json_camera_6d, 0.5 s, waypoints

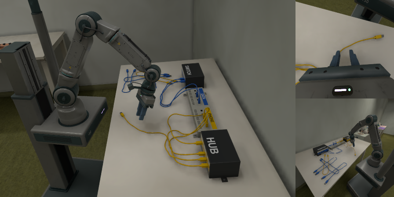R -37 83 1241, -27 88 39, -36 -47 80, 30. Base. Camera 816, -8 -84 -54
{"arm": {"position": [-0.037, 0.083, 1.241], "rotation": [-0.892, -0.075, -0.446, -0.362, -0.472, 0.804], "gripper": 0.030}, "base": [0.000, 0.000, 0.000]}

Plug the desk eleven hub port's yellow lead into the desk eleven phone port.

{"arm": {"position": [-0.070, 0.066, 1.276], "rotation": [-0.864, -0.494, -0.094, 0.220, -0.539, 0.813], "gripper": 0.030}, "base": [0.000, 0.000, 0.000]}
